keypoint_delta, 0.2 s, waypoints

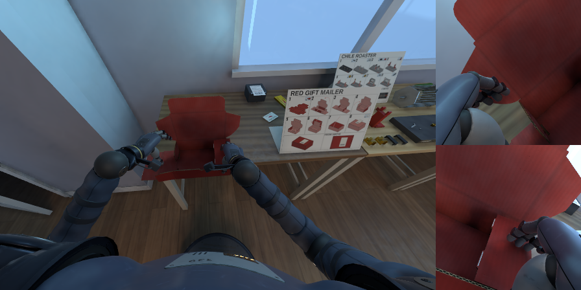R 23 525 335, -21 95 23, 0 -23 97, 86, tips 15 -4 124, 21 97 125, 4 98 125, -13 98 122, -27 97 106. L -214 472 347, 13 94 32, -16 34 -93, 90, tips 15 6 125, 21 -99 126, 4 -99 126, -13 -100 122, -28 -99 105. Base. Head 5 52. Camera 1404, 0 79 62, 100 0 0

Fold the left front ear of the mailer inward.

R501514507500496489499509483t500499500i500500500m498497501r500496501l500501500 L493499504519497513485494506t500500500i500500500m500500500r500501500l500499500
